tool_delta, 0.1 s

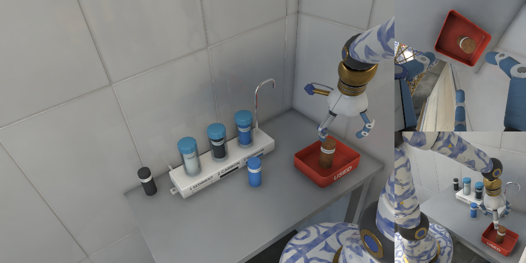R 299 555 625, 2 98 21, 88 -12 46, 89, tips 0 -53 147, 46 26 147, -45 26 146. Base. Camera 756, -10 63 77, 99 15 0

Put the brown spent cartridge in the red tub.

done
